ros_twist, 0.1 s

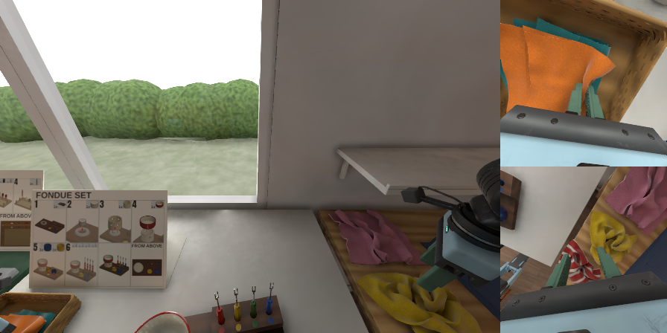R 379 -344 246, 10 0 -100, 71 -70 7, 50. L 319 550 23, -1 -9 -100, -1 -100 9, 9. Base. Head 0 29. Camera 192 0 577, 88 0 -48, 0 -100 0

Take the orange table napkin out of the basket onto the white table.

right_twist: {linear: {x: 0.000, y: 0.000, z: 0.000}, angular: {x: 0.00, y: 0.00, z: 0.00}}
right_gripper: {position: 0.050}
left_twist: {linear: {x: 0.000, y: 0.008, z: 0.060}, angular: {x: 0.17, y: 0.00, z: 0.00}}
left_gripper: {position: 0.005}
cmd_vel: {linear: {x: 0.000, y: 0.000}, angular: {z: 0.00}}
head: {pan: 0.00, tilt: 0.00}
